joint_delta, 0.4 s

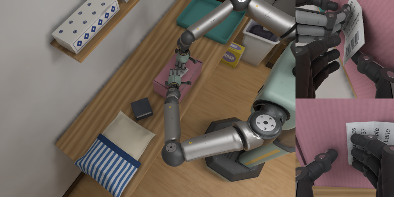R joints 109 5 -125 81 -65 20 75, 584 -62 167, 3 -10 -99, 2 99 -10, 20, tips 0 -20 145, 23 18 146, 0 17 146, -23 18 146. L joints 82 53 -107 112 -9 -4 77, 580 44 193, 43 -76 -50, -24 43 -87, 16, tips 0 18 145, 23 -15 146, 0 -15 146, -23 -14 146. Torso joints 754. Base. Camera 219 620 1276, 34 -29 -90, -81 -58 -12

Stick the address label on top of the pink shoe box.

R496496497496500500499504t500499500i500504501m500503502r500502501 L500508500504499503498497t500497500i500501500m500500500r500500500 B500500500
